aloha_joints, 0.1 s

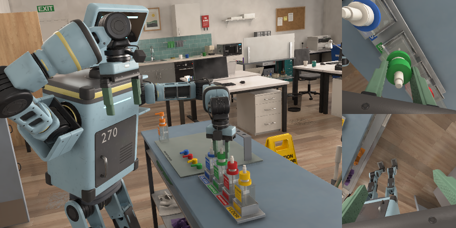R joints 146 50 -96 101 -55 112 -124, 361 -269 1335, 0 0 -100, 0 -100 0, 110. L joints 98 42 -91 103 -92 88 -30, 456 200 1014, 0 0 -100, 100 -2 0, 36. Torso joints 505. Base. Camera 886 -922 1515, -49 84 -25, 87 48 -9
[1.713, 0.737, -1.587, 1.801, -1.609, 1.536, -0.530, 0.33, 2.547, 0.871, -1.680, 1.760, -0.957, 1.947, -2.158, 1.00, 0.505, 0.000, 0.000, 0.000]

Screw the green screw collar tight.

[1.716, 0.736, -1.593, 1.800, -1.606, 1.531, -1.017, 0.30, 2.547, 0.871, -1.680, 1.760, -0.958, 1.947, -2.159, 1.00, 0.505, 0.000, 0.000, 0.000]
